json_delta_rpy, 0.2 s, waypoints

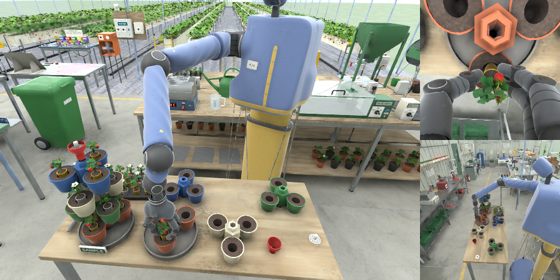R 939 -11 126, 0 0 -100, -50 86 0, 23, tips 0 -23 176, 15 22 177, -15 24 178. Base. Camera 1279 432 895, -70 -47 -54, -56 83 1

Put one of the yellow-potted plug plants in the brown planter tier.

{"arm": {"position": {"x": 0.0, "y": -0.4, "z": -6.4}, "rotation": {"roll": 0.0, "pitch": -0.2, "yaw": 0.0}, "grip": 0.06, "thumb": {"thumb_x": 0.0, "thumb_y": 5.4, "thumb_z": -1.2}, "index": {"index_x": 0.0, "index_y": -3.5, "index_z": -1.2}, "middle": {"middle_x": 0.0, "middle_y": -5.5, "middle_z": -1.7}}}
